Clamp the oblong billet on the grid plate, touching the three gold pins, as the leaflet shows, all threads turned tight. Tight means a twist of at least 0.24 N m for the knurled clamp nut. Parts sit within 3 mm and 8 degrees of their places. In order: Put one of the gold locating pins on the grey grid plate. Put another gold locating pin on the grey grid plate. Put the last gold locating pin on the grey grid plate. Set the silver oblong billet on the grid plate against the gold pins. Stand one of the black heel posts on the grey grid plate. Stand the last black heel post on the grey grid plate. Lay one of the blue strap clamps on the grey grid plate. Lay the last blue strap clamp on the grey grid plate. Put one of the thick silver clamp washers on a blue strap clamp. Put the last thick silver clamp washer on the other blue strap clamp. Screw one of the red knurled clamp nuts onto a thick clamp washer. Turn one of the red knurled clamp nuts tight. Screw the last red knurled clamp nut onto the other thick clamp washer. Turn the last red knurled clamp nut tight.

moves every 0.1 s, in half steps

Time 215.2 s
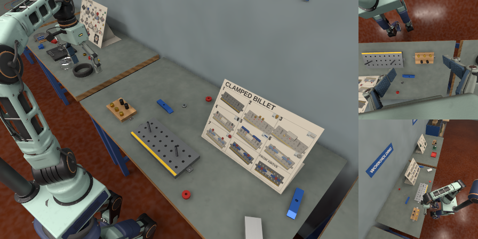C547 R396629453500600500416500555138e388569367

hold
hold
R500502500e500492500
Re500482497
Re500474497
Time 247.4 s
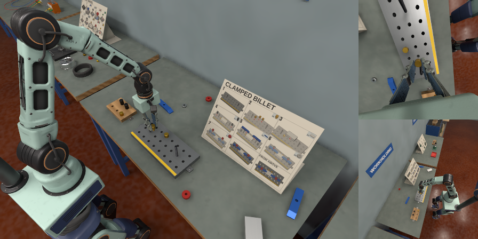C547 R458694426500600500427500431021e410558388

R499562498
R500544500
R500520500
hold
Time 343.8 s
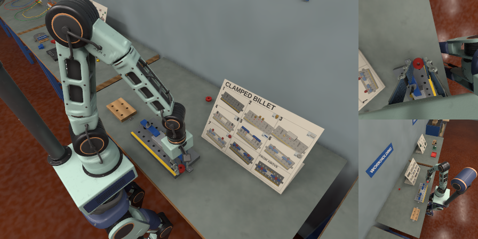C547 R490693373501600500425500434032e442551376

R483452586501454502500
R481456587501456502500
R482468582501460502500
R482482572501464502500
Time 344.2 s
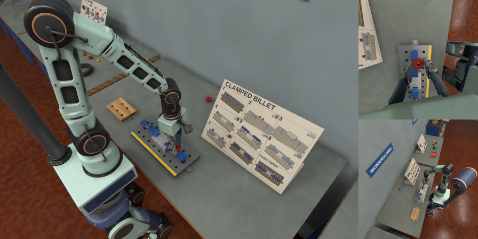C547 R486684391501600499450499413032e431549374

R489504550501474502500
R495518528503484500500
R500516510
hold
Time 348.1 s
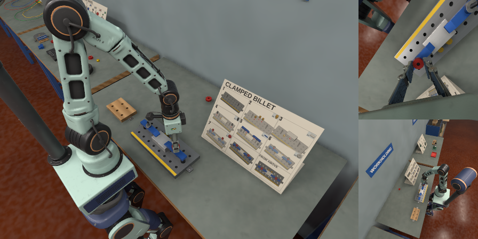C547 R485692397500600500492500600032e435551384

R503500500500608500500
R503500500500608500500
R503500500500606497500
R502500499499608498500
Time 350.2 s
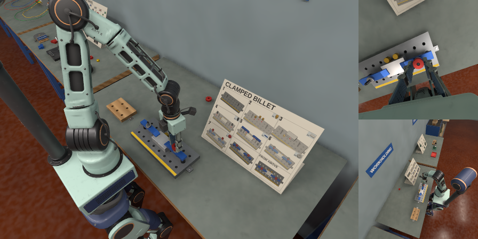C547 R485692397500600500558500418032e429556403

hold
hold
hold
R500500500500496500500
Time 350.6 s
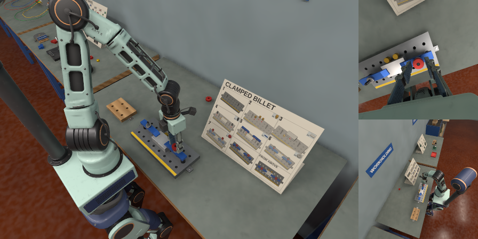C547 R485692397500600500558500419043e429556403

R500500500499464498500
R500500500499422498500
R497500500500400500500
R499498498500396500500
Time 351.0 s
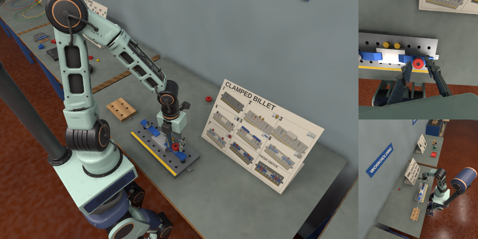C547 R485692397500600500589500455043e430553397

R500498500498394501500
R500500500498394501500
R501500502500394500500
R500500500500396500500
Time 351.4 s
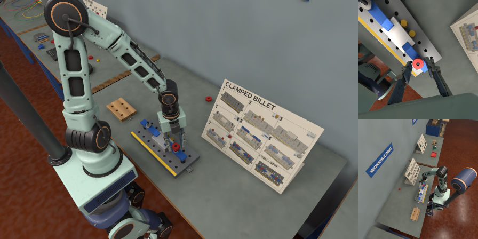C547 R485692397501600500591499542043e433552390

R500500500500394500500
R500500500498394501500
R500500500500396503500
R500500500500396503500
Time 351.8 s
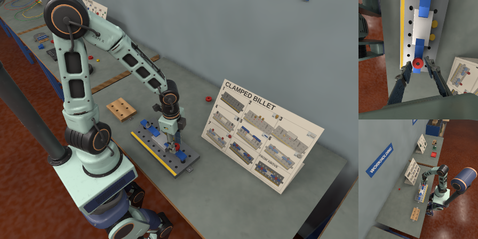C547 R485692397500600500534500594043e434551386

R500500500500396500500
R500500500500396500500
R499500498500394500500
R500500500500396500500
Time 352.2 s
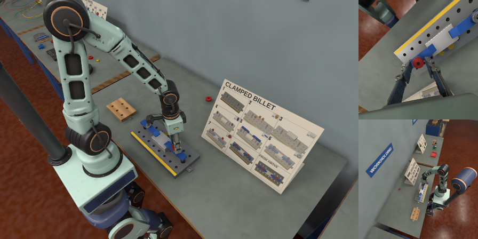C547 R485692397501600500457501590043e435551383

R500500500498394501500
R500500500498394501500
R500500500501394502500
R500500500501396502500
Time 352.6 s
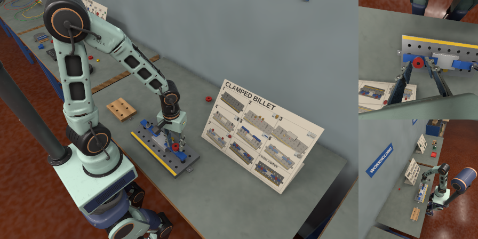C547 R485692397500600500405500532043e436551381

R500500500500394500500
R500500500500394500500
R499500498498394501500
R500500500500394500500
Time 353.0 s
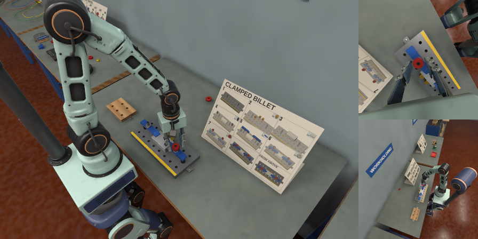C547 R485692397500600500407500464043e437551380

R500502500500394500500
R500500500500398500500
R500500500500432500500
R500500500500474500500
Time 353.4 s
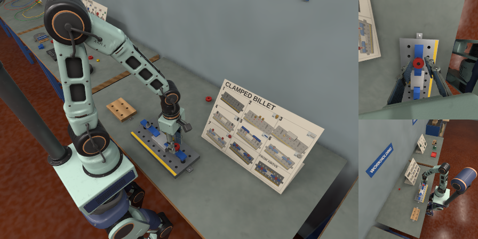C547 R485692397500600500453500412043e437551379

hold
R500500500500500500460
R500500500500500500460
R500500500500502500460
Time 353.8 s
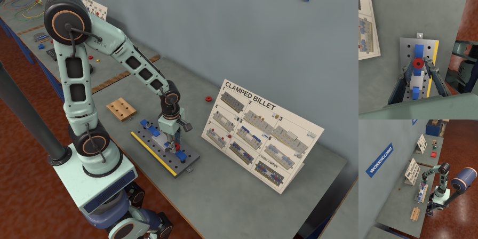C547 R485692397500600500454500411033e437551379

R500500500500502500463
hold
hold
R500500500500502500500
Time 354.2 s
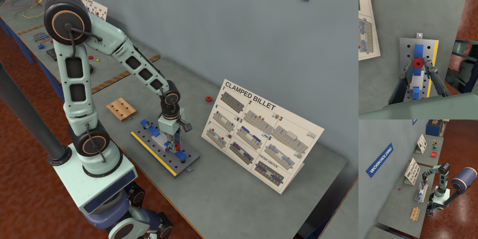C547 R485692397500600500453500412032e437551379

R500500500500536500500
R500500500500580500500
R500500500500604500500
R500500500499608498500e494500512
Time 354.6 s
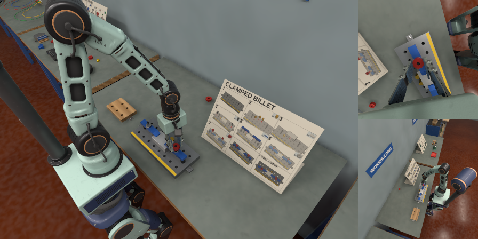C547 R485692397500600500412500453032e437551379

R500500500499606498500
R500500500500608500500
R500500500502608499500
R500500500500608497500
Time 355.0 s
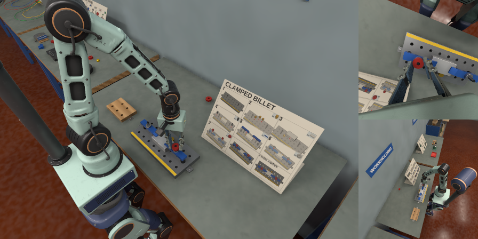C547 R485692397500600500405500532032e436551382

R500500500499608498500
R500500500499608498500
R500500500499608498500
R500500500499608498500
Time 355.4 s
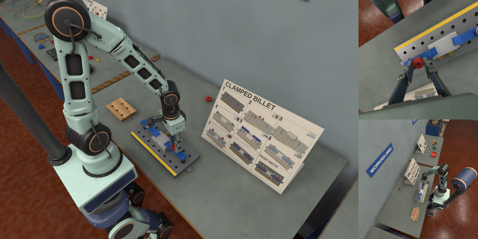C547 R485692397500600500458500591032e436551383

R500500500499608498500
R500500500499608498500e492502516
R500500500499610498500
R500500500499606498500
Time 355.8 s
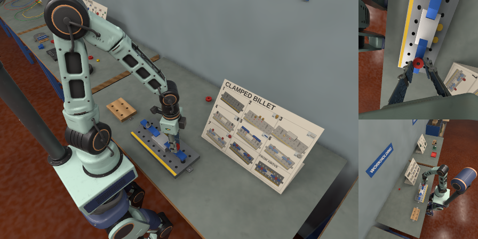C547 R485692397500600500538500593032e434551386

R500500500499606498500
R500500500500608500500
R500500500500610500500
R500500500499610498500
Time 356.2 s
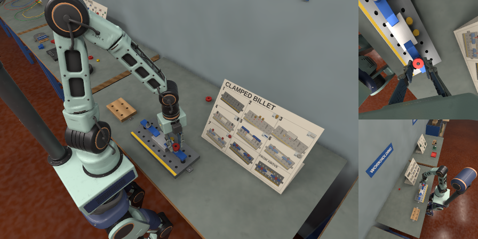C547 R485692397500600500593500536032e433552389

R501500502499606498500e488506528
R501500502500608500500
R501500502500608497500
R501500502500606497500
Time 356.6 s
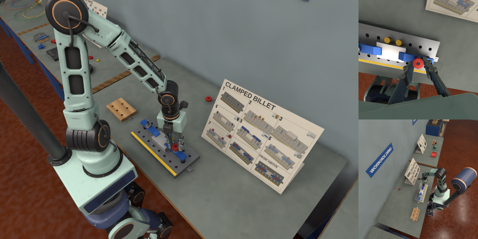C547 R485692397500600500591500458032e431553395

R501500502499608498500
R501500502499608498500e481518556
R501500502499610498500
R503500500499604498500
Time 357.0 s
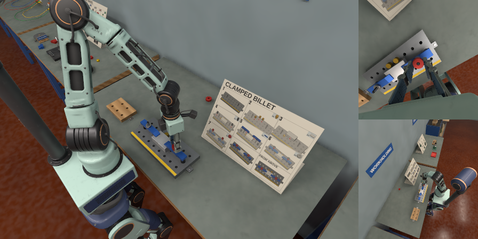C547 R485692397500600500531500405032e428557406

R503498500499570498500
R503498500499528498500
hold
R503498500499500498500
hold
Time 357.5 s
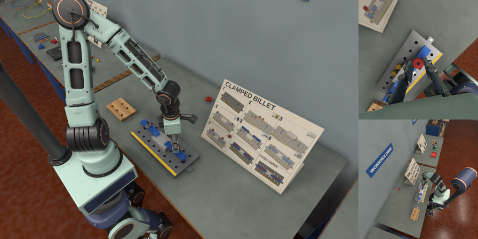C547 R485692397500600500509500400032e426559411

R503498500499500498511
hold
R500500500
R499502498500498500500
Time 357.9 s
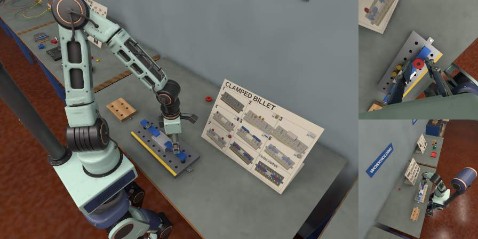C547 R485692397500600500509499400043e425559412

R499502498500496500500
R500500500500464500500
R498500501500422500500
R499500498500400500500
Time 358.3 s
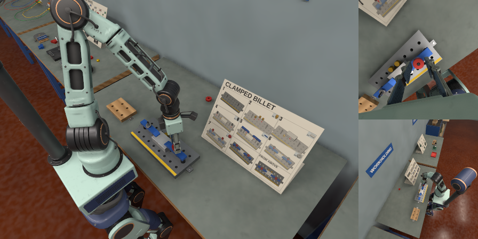C547 R485692397501600500537500407043e427557407

R499500498498394501500
R500500500498394501500
R501500502500396500500
R500500500501396502500
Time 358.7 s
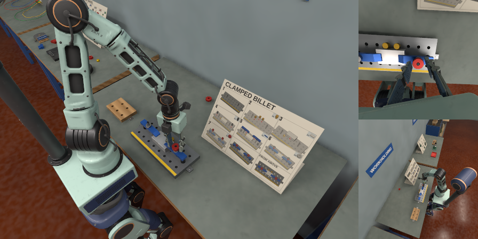C547 R485692397501600500592499461043e431553396

R500500500498394501500
R500500500498394501500
R498500501500396500500
R500500500501396502500
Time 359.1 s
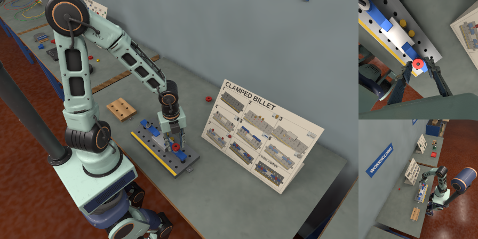C547 R485692397501600499592500539043e433552390

R500498500501396502500
R500500500500394500500
R499500498500394500500
R500500500498396501500
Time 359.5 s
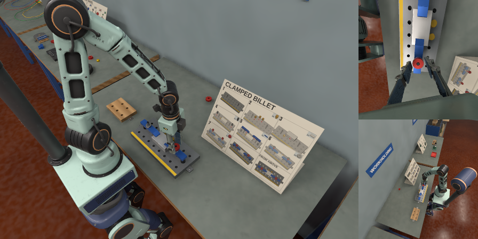C547 R485692397501600500536500593043e435551385

R500500500498396501500
R500500500500396500500
R500500500500396500500
R500500500498396501500
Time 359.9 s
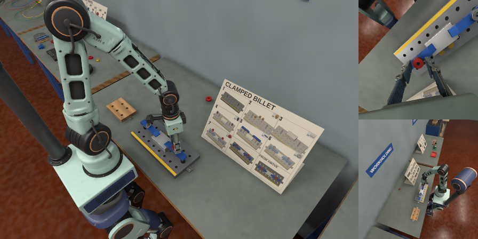C547 R485692397501600500460500592043e436551383

R500500500498394501500
R500500500501394502500
R500500500501394502500
R500500500500396500500
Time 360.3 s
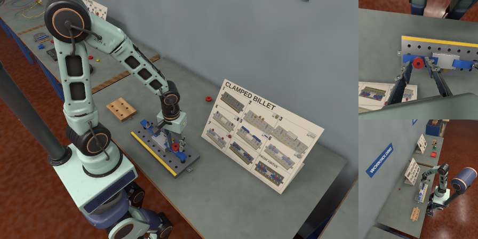C547 R485692397500600500406500534043e437551381

R500500500500396500500
R500500500500394500500
R500500500500396500500
R500500500500396500500
